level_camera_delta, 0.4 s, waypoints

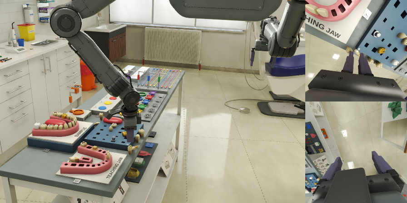R 576 385 1543, 0 100 0, 97 0 -24, 94. L -79 620 1153, 0 98 20, -14 -19 97, 19. Base. Camera 690, 1 37 93, 100 -3 0

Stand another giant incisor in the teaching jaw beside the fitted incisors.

R500500499500500500500 L522506532483443493500 B500500500
